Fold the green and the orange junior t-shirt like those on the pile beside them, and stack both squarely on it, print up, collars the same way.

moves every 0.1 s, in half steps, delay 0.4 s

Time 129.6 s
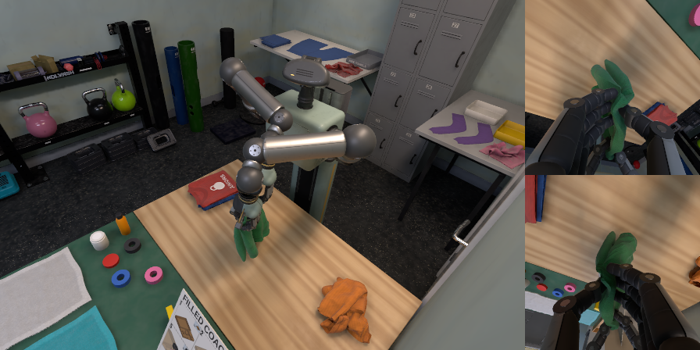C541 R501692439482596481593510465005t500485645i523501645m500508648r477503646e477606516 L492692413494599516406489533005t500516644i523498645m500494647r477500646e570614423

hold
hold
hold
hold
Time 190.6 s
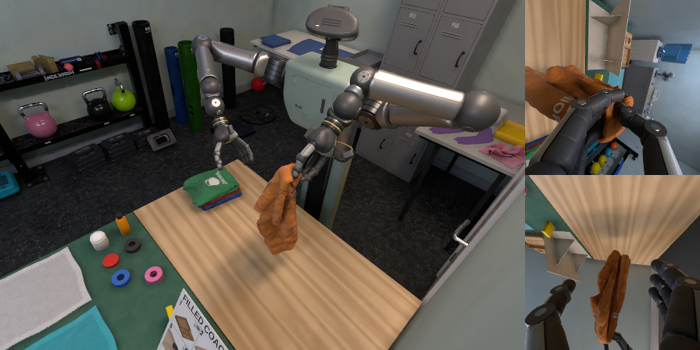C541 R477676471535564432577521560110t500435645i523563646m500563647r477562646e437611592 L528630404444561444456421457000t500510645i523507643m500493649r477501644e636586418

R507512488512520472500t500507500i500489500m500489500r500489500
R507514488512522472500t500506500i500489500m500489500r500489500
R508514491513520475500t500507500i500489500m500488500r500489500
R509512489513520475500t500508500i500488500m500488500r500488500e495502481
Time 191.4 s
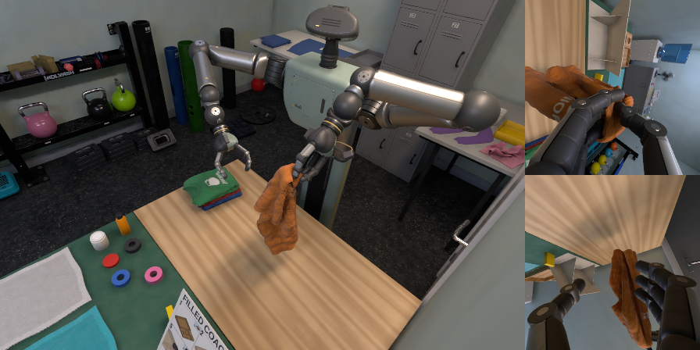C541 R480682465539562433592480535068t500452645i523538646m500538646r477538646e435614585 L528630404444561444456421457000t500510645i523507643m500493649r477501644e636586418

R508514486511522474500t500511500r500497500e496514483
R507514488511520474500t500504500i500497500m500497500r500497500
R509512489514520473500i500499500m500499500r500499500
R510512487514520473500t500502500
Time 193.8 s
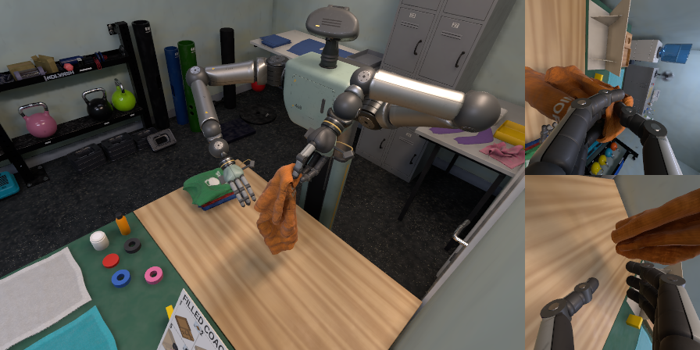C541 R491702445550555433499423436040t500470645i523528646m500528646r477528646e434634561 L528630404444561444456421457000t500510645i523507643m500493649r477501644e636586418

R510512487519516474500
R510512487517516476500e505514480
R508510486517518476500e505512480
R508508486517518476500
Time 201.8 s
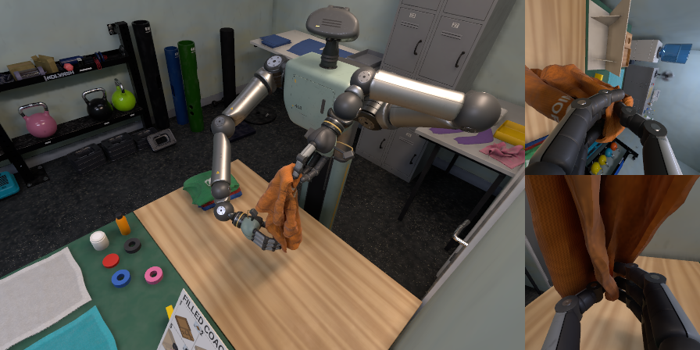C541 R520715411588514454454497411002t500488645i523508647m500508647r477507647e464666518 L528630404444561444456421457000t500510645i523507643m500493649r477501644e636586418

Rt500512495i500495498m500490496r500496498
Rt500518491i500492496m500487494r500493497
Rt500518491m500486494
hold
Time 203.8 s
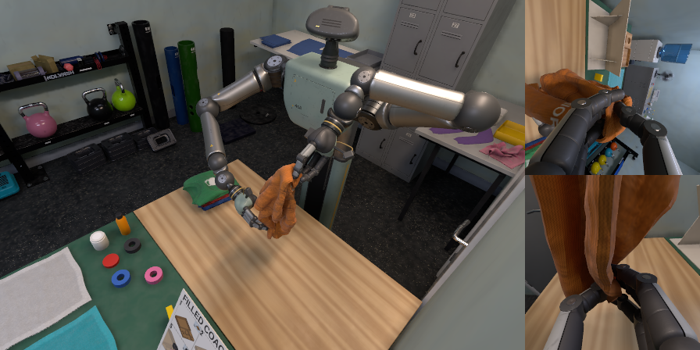C541 R508710426568533434430500428000t500494644i523497644m500511650r477494643e444659545 L528630404444561444456421457000t500510645i523507643m500493649r477501644e636586418

hold
hold
hold
hold
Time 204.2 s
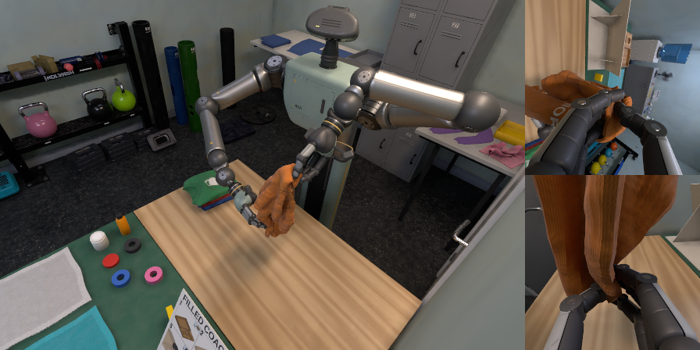C541 R507710426566534433429500430000t500494644i523497644m500511650r477494643e443659546 L528630404444561444456421457000t500510645i523507643m500493649r477501644e636586418

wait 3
R496492507499498506500 L503500502502500501500
R493484512493496515500 L504504500503500499500
R489474517490494524500 L507506497504500498500
R489470521487492529500e481454507 L508508495504502498500
R488466523486490531500 L509510496504502500500
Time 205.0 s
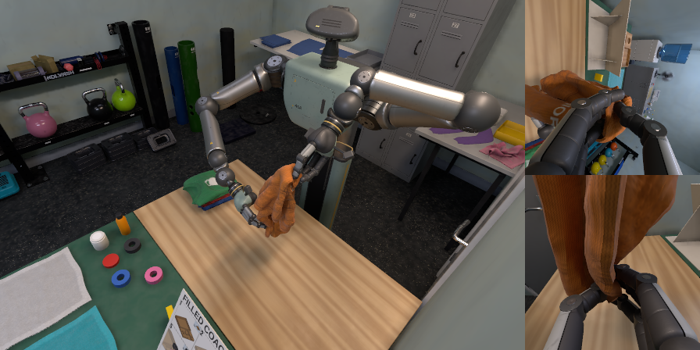C541 R507709427566535433430498429000t500494644i523497644m500511650r477494643e443658547 L528631404444561445457421457000t500510645i523507643m500493649r477501644e637587418

R486464522487490532500 L509510496504502500500
R489464521487490532500 L509508496506502499500
R489466521486490531500 L508508495506500499500
R489466521486490531500 L507510497506500499500
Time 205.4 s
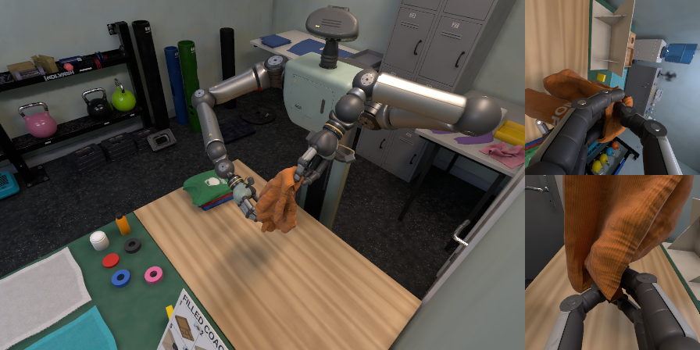C541 R504703431562542433436477426000t500494644i523497644m500511650r477494643e439649549 L530633402444564447455423455000t500510645i523507643m500493649r477501644e639590417

R488466519487490532500 L507510497
R488466519487490532500 L507510497504502500500
R491466518486490531500e493456512 L507510497506502499500
R491464518484490533500 L507510497506502499500
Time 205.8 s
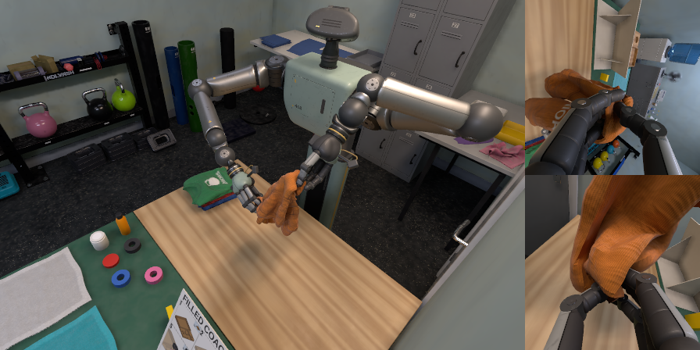C541 R501696435556549433450455426000t500494644i523496644m500511650r477494643e436641553 L532636401444566450454425452000t500510645i523507643m500493649r477501644e641594417

R491462518486490534500 L506510499506500499500
R492464516487490532500 L506510499506500499500
R492464516486490531500 L504510500506502499500
R493466515486490531500 L503510499504502500500
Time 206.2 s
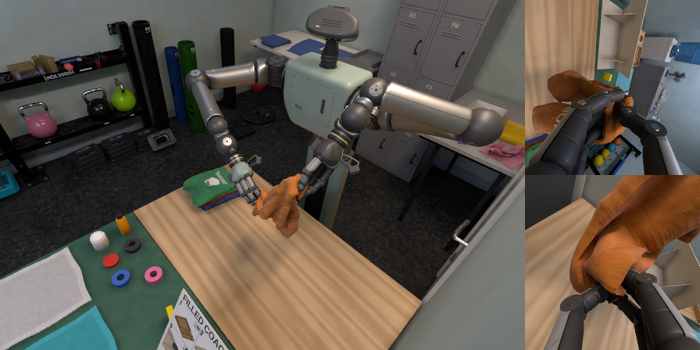C541 R499689438548555431469437428000t500495644i523496644m500511650r477494643e435631556 L533638399444569453453428449000t500509645i523507643m500493649r477501644e644597416

R493464515487490532500 L503510499504502500500
R494464513487490532500 L504510500506502499500
R494464513486490534500e502466504 L504510500506502499500
R497464512489488533500e503456502 L502510501504502500500
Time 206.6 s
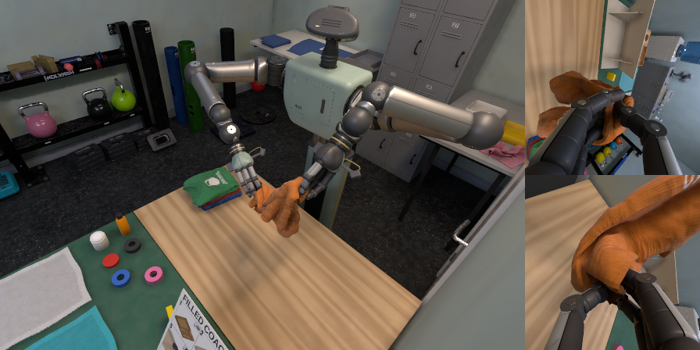C541 R497681441539558429491425434000t500495644i523496644m500511650r477494643e434624559 L534641399444571457452430447000t500509645i523507643m500493649r477501644e645599416

R495464511494488532500e507456493 L502510501506502501500
R496464510496488533500e507456493 L503512499507502500500
R498464511496486533500 L503512499506502499500
R495462511495486535500 L504512500504502500500
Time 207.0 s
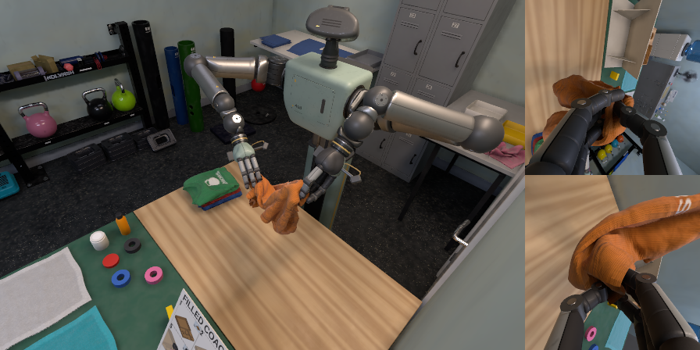C541 R495674443530560426516420442000t500495644i523496644m500511650r477494643e434616560 L534644398444573461451432445000t500509645i523507643m500493649r477501644e646602416

R495462511495486535500 L503510502506502501500
R497462512496486533500 L503510502507502500500
R496462510496488533500 L502510501506502499500
R496462510496488533500 L502512501504502500500
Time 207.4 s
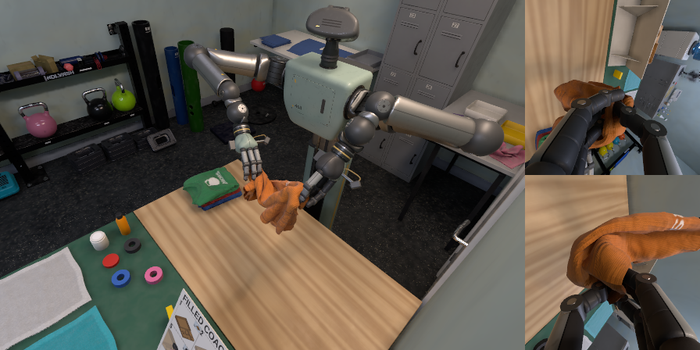C541 R494666445521564427541426447000t500495644i523496644m500511650r477494643e436607559 L535647397444575465450435442000t500509645i523507643m500493649r477501644e648604416

R496462510496486533500 L502512501506502501500
R496462510495486535500e518454497 L502510501507502500500
R496462510495486535500 L501510503506502499500
R498464508496488533500 L501510503504502500500
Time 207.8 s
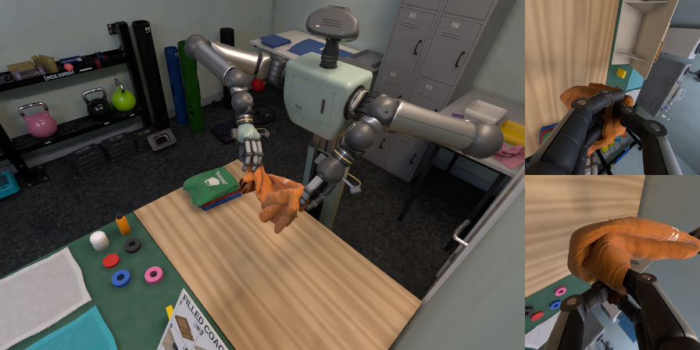C541 R493658447512566426563438454000t500495644i523496644m500511650r477494643e439598558 L535650397443576469449438440000t500509645i523507643m500493649r477501644e649607416

R498464508496488533500 L502510501504502500500
R499464506496488533500 L502510501504502500500
R499464506495486535500 L501512503507502500500
R500464507495486535500 L500512504507502500500
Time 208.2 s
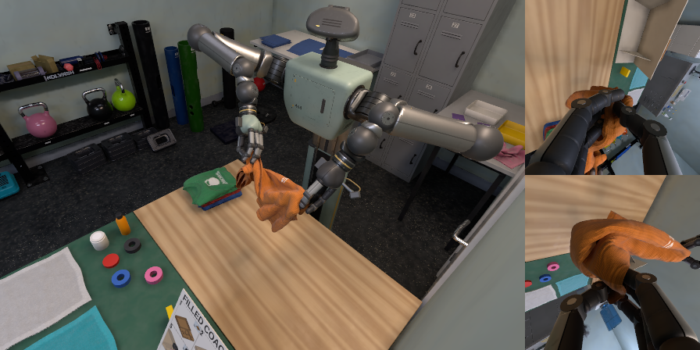C541 R492650448502566425582455463000t500495644i523496644m500511650r477494643e443588558 L535653397443578474448441438000t500509645i523507643m500492649r477501644e649608416

R500464507496486533500 L501510503504502500500
R500464504498486534500e527462498 L501510503504502500500
R501464503501486533500e528462496 L500512504507502500500
R501464503503488533500 L500512504
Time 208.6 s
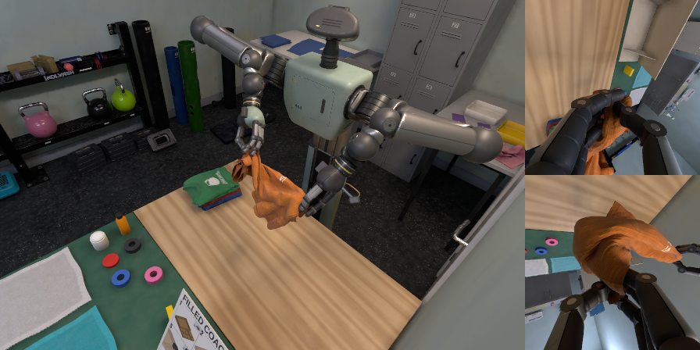C541 R492642449494563423594477473000t500495644i523496644m500511650r477494643e447581558 L535656397443579479447444436000t500509645i523507643m500492649r477501644e650610416

R502464501505486534500 L500512504504502500500
R502466501505486534500 L500510504507502500500
R503466499505486534500 L500510504507502500500
R503466499505486534500 L499510506504502500500
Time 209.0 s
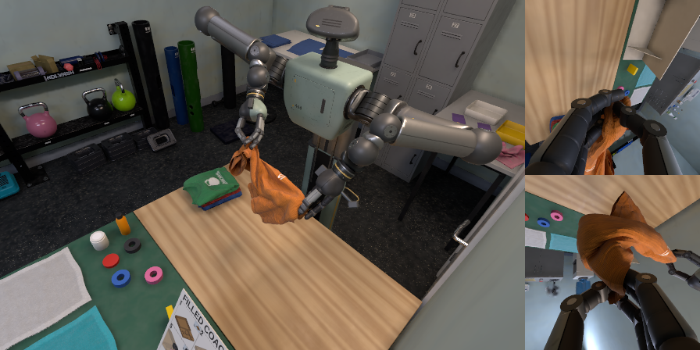C541 R492634449486561422599502484000t500495644i523497644m500511650r477494643e452573557 L535659397442580483446447435000t500509645i523507643m500492649r477501644e650611416

R504464498505486534500 L499512506504502500500
R504466498503486533500 L499512506507502500500
R503466495505486534500 L499510506507502500500
R503466495505486534500e533472497 L499510506504502500500
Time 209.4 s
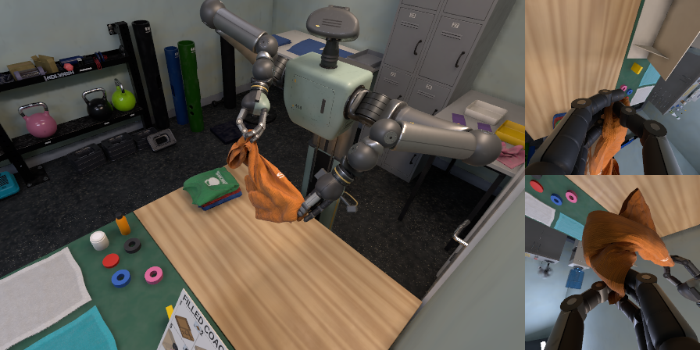C541 R492627448479560422596527495000t500495644i523497644m500511650r477494643e458567556 L535662397442581487445450433000t500509645i523507643m500492649r477502644e650612416

R505466496505486534500 L499512506504502500500e500496500
R505466496503486533500 L500512507506502501500
R506466494505486534500 L498510508507502500500
R504468493505486534500 L498512508
